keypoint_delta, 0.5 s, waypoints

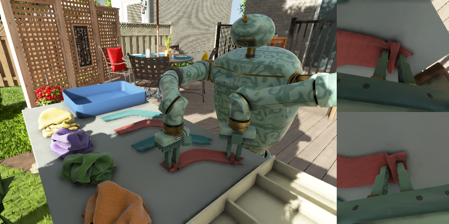R 15 417 544, -1 100 1, -77 0 -63, 20. L 235 418 580, 1 100 0, 95 0 -30, 20. Base. Camera 1232, 0 39 92, 100 -1 0

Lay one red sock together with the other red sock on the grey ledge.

R504503503491499493510500509 L495503502487499503511499495 B500500500
